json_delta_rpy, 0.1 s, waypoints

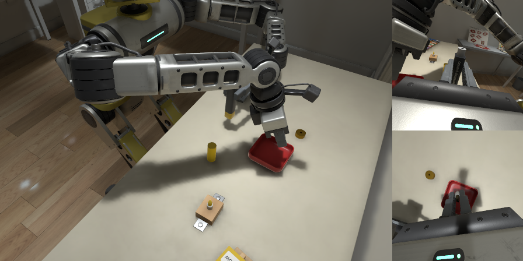R 562 -77 65, 33 20 -92, 54 -84 1, 11. L 412 -57 122, -8 -100 0, -100 8 0, 21. Base. Camera 667 -557 570, -41 55 -73, 81 59 -1

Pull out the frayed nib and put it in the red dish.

{"right": {"position": {"x": 0.9, "y": 1.8, "z": -29.1}, "rotation": {"roll": 0.0, "pitch": 0.6, "yaw": -0.8}, "grip": 0.00}, "left": {"position": {"x": -0.6, "y": -0.2, "z": -0.2}, "rotation": {"roll": 0.6, "pitch": 0.0, "yaw": -0.1}, "grip": 0.01}, "base": {"forward": 0.2, "left": 0.0, "turn_left": 0.0}}
